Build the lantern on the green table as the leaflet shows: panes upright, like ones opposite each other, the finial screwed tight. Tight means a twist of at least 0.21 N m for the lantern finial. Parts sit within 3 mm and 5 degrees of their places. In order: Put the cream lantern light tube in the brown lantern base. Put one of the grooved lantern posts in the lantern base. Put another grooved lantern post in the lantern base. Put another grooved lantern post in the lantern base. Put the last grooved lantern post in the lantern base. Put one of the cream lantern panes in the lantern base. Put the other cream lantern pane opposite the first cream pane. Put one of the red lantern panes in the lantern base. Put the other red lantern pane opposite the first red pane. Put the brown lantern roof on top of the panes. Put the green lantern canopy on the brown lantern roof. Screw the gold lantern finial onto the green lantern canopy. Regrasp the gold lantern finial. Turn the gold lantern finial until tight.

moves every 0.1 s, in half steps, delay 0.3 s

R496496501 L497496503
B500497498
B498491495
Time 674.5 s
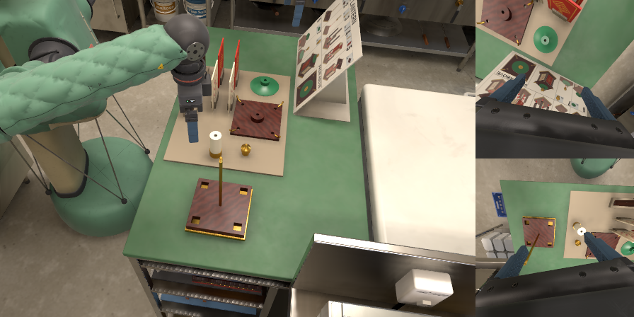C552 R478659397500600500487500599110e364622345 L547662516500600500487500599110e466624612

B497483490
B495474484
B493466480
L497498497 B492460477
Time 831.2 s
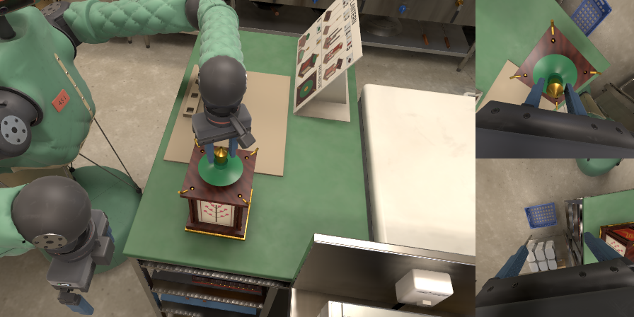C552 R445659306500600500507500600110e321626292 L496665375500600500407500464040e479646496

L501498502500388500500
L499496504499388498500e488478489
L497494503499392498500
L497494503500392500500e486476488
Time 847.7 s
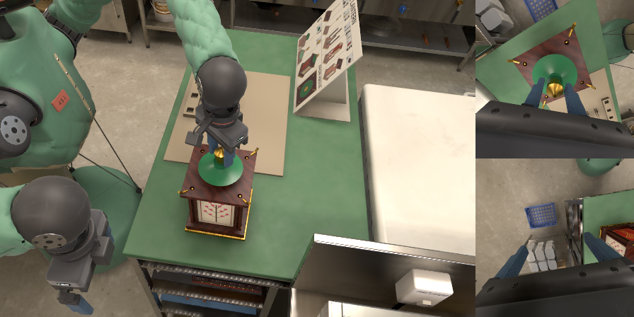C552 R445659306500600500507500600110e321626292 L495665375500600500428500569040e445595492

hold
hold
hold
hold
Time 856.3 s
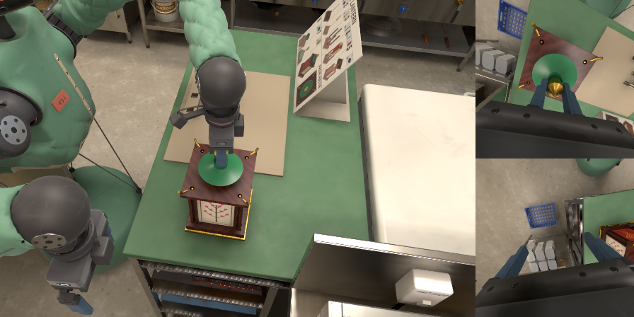C552 R445659306500600500507500600110e321626292 L496665375501600500507500600029e459608498

L497502503501610502500e529552487
L497502505501606502500e521538485
L497502505501600502500e514530483
L497502505500604500500
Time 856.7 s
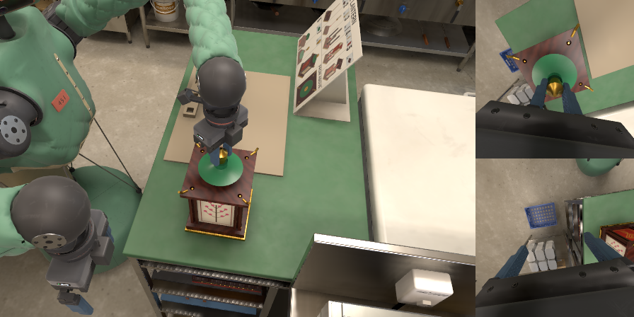C552 R445659306500600500507500600110e321626292 L496665375501600500576499566029e466616499

L497502505500608500500e522546483
L497502505500608500500
L497502505500608500500e519544482
L499502504500610500500
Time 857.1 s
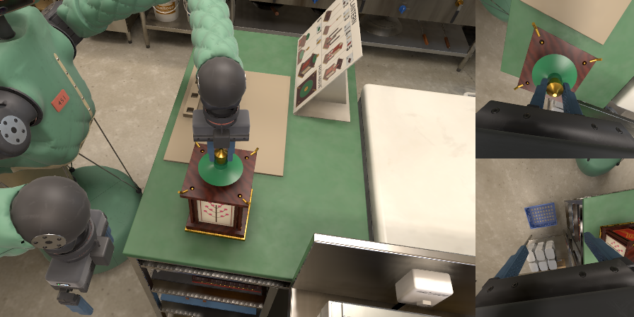C552 R445659306500600500507500600110e321626292 L496665375501600500600499495029e469622499

L499502504500606500500e514538479
L499502504500596500500
L499502504500582500500
L499502504500574500500e510530478
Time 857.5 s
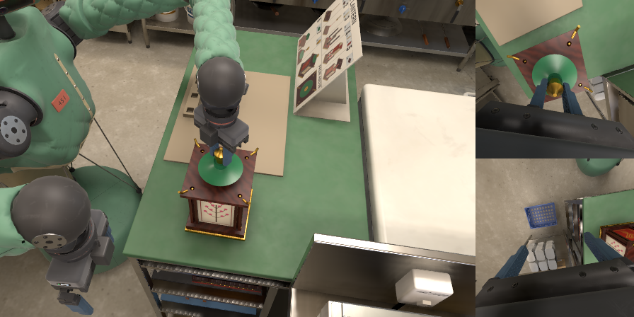C552 R445659306500600500507500600110e321626292 L496665375500600500567500426029e473629499

L499502504500574500500
L499500504500576500500e508526477
L499500502502576499500
L497500503500576500500e505524482
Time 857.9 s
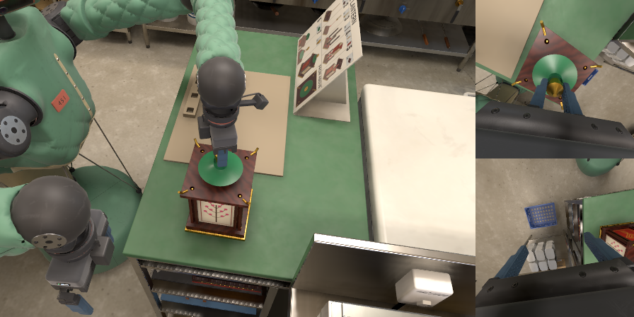C552 R445659306500600500507500600110e321626292 L495665375500600500512500401029e475634499

L495500504500576500500
L497500505500574500500
L497500505500570500500e505524482
L499500502500548500500
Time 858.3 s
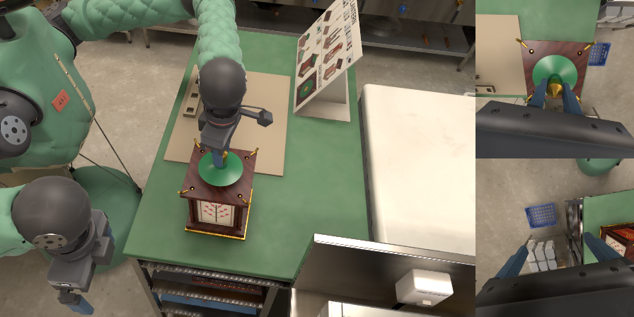C552 R445659306500600500507500600110e321626292 L496665375500600500460500408030e477638498

hold
hold
hold
L499500502500504500515
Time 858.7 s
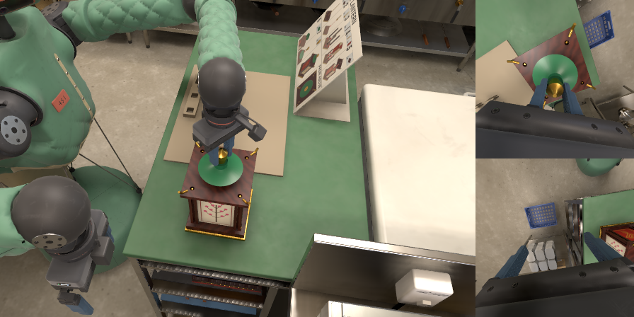C552 R445659306500600500507500600110e321626292 L496665375500600500424500435029e478641497

hold
hold
L497496503
hold
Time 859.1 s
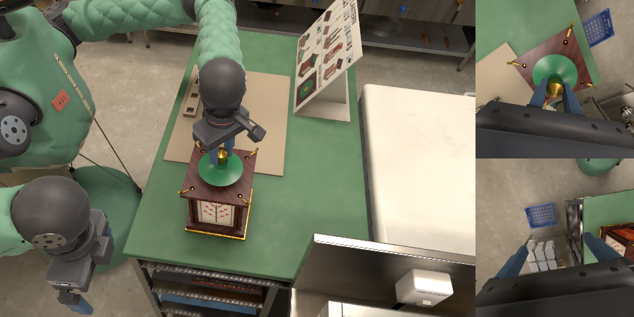C552 R445659306500600500507500600110e321626292 L496666375500600500423500436041e478641497

hold
hold
hold
L499488502500500500540
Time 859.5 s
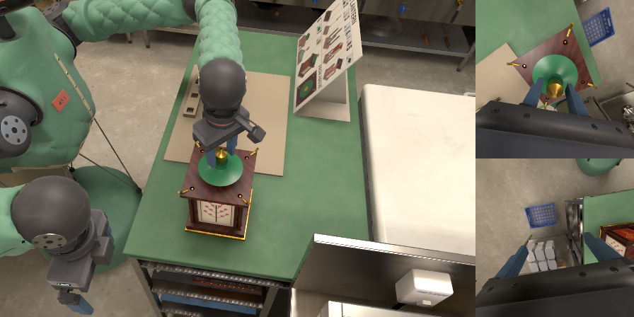C552 R445659306500600500507500600110e321626292 L496666375500600500423500437044e478641497

L497474503500500500540
L497450503500500500540e485480479
L497432505500500500538e473452481
L496422514e468436491
L494428527e477452501
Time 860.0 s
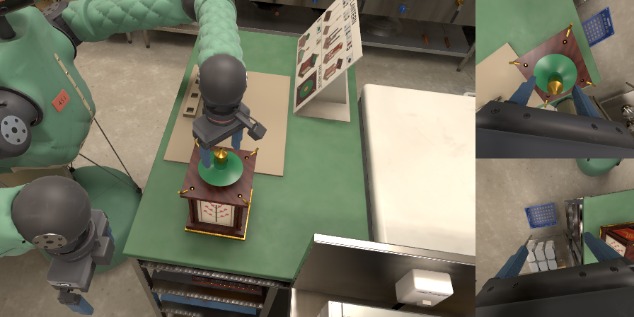C552 R445659306500600500507500600110e321626292 L496663375500600501423500437082e477640497

L492442550e493474525
L490462572e506490548
L488472591e513496569
L485478594e511496576
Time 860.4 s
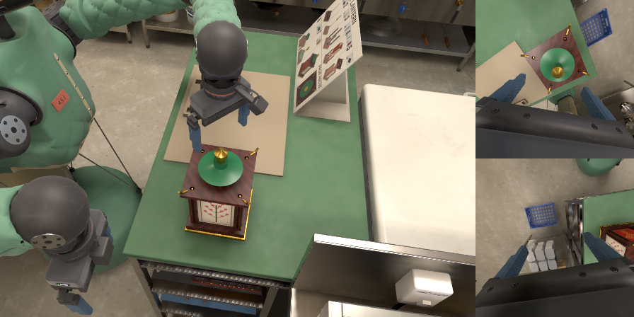C552 R445659306500600500507500600110e321626292 L495648379500600501423500437110e472628498

L485480588e496476576
L486482577500500500500e489470568
L490486555e494484542
L493492533
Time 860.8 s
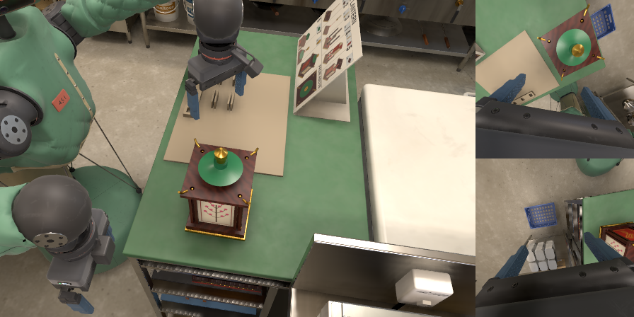C552 R445659306500600500507500600110e321626292 L493643397500600500423500437110e474625514

L497496518
hold
hold
hold
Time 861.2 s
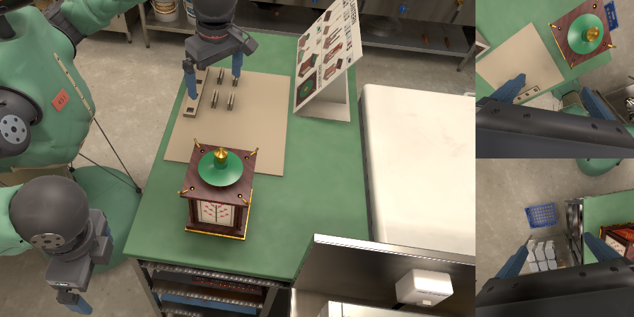C552 R445659306500600500507500600110e321626292 L491641407500600500422500437110e472620527

hold
hold
hold
hold
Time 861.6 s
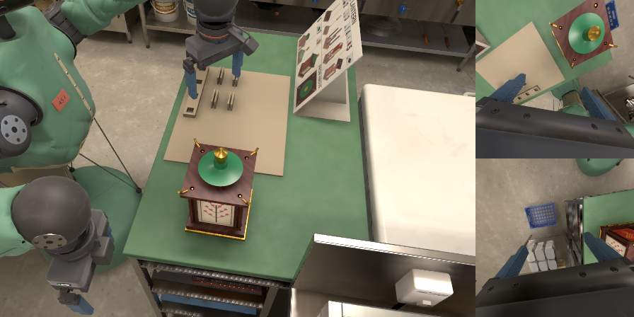C552 R445659306500600500507500600110e321626292 L491641407500600500423500437110e472620528

hold
hold
hold
hold
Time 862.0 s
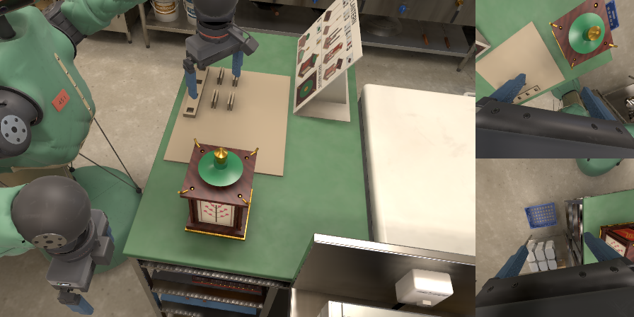C552 R445659306500600500507500600110e321626292 L491641407500600500423500437110e472620528

hold
hold
hold
hold
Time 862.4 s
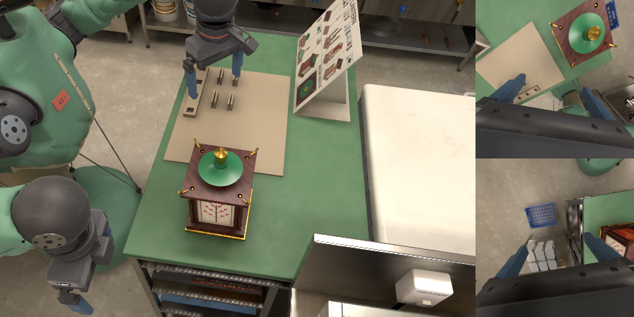C552 R445659306500600500507500600110e321626292 L491641407500600500423500437110e473620528

done
